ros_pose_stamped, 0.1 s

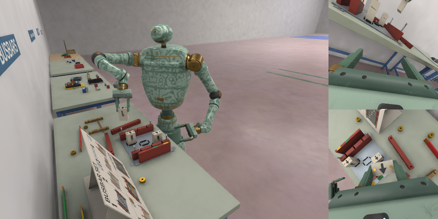R 534 -87 1064, 47 20 -86, 39 -92 0, 52. L 327 206 826, 58 -81 -7, -75 -57 33, 110. Base. Camera 1362 511 1532, -84 -33 -43, -36 93 -2
right_pose: {position: {x: 0.5335, y: -0.0868, z: 1.0637}, orientation: {x: -0.945, y: -0.194, z: -0.259, w: 0.053}}
right_gripper: {position: 0.0521}
left_pose: {position: {x: 0.3272, y: 0.2057, z: 0.8255}, orientation: {x: 0.697, y: -0.222, z: 0.546, w: 0.408}}
left_gripper: {position: 0.1100}
base: {forward: 0.0000, left: 0.0000, turn_left: 0.000}

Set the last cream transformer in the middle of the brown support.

right_pose: {position: {x: 0.5382, y: -0.0326, z: 1.0622}, orientation: {x: -0.931, y: -0.248, z: -0.260, w: 0.066}}
right_gripper: {position: 0.0419}
left_pose: {position: {x: 0.3270, y: 0.2058, z: 0.8256}, orientation: {x: 0.697, y: -0.222, z: 0.546, w: 0.408}}
base: {forward: 0.0000, left: -0.0001, turn_left: 0.000}
